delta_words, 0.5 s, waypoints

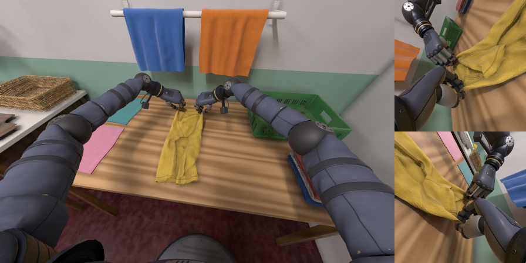R 30 421 572, -3 93 36, -98 -9 16, 1, tips 16 41 122, 21 58 125, 4 58 124, -12 54 122, -28 56 109. L -106 422 601, 12 91 40, -99 8 11, 0, tips 16 -42 121, 21 -57 125, 4 -57 124, -12 -53 121, -27 -55 109. Base. Head 8 45. Camera 501, 0 71 71, 100 0 0

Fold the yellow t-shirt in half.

R left 5 up 54 near 40 tipaway 9 ccw 2 tipright 3 close 1t501510496i500492498m500497499r500499500l500499500 L left 7 up 56 near 41 tipaway 8t501493497i499508497m500501500r500500500 B500500500
